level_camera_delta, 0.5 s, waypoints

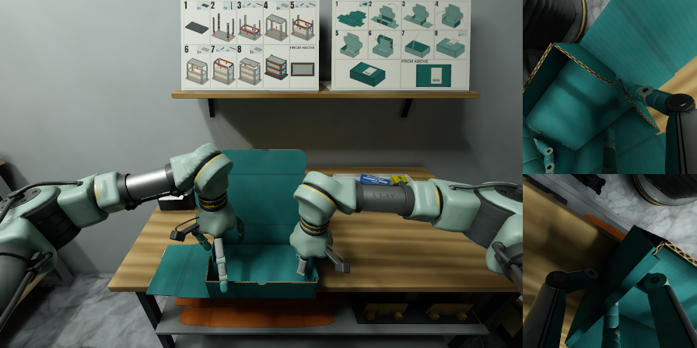R 115 488 360, 3 100 9, -100 3 -2, 4, tips 0 -15 145, 7 5 140, -3 5 140. L -101 449 376, 0 100 2, -95 0 30, 119, tips 0 35 146, 95 -57 128, -49 -30 149. Base. Head 0 31. Camera 520, 0 52 85, 100 0 0

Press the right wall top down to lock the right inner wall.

R501501498517499507503t500522487i484490487m517487486 L570461499502510490503t500502500i503501498m498500499 B500500500 E501501
